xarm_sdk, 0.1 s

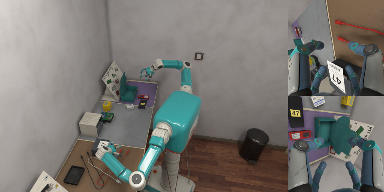R 483 -314 330, 66 12 -74, 73 -33 60, 69, tips 0 -42 123, 41 0 123, 0 41 123, -41 0 123. L 328 388 103, 11 -72 -69, -77 38 -51, 69, tips 0 41 123, 41 0 123, 0 -41 123, -41 0 123. Base. Camera -324 1164 1319, 38 -71 -59, -87 -49 2
right.set_servo_cartesian([482.8, -314.1, 330.1, 141.0, -18.1, 79.5])
right.set_gripper_position(466)
right.move_thumb(0.0, -41.5, 123.2)
right.move_index(41.1, 0.0, 122.9)
right.move_middle(0.0, 41.0, 122.9)
right.move_ring(-40.9, 0.0, 123.0)
left.set_servo_cartesian([327.6, 387.5, 102.6, -143.5, -30.9, -136.9])
left.set_gripper_position(462)
left.move_thumb(0.0, 41.1, 122.9)
left.move_index(40.8, 0.0, 122.8)
left.move_middle(0.0, -40.9, 122.8)
left.move_ring(-40.8, 0.0, 122.8)
base.move(0.0, 0.0, 0.0)

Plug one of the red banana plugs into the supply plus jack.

right.set_servo_cartesian([482.9, -314.1, 330.1, 141.0, -18.1, 79.5])
right.set_gripper_position(470)
right.move_thumb(0.0, -42.0, 123.1)
right.move_index(41.7, 0.0, 122.6)
right.move_middle(0.0, 41.5, 122.7)
right.move_ring(-41.3, 0.0, 123.1)
left.set_servo_cartesian([327.0, 386.2, 95.7, -143.6, -30.8, -136.8])
left.set_gripper_position(461)
left.move_thumb(0.0, 41.2, 122.9)
left.move_index(41.1, 0.0, 122.9)
left.move_middle(0.0, -41.1, 122.9)
left.move_ring(-41.1, 0.0, 122.9)
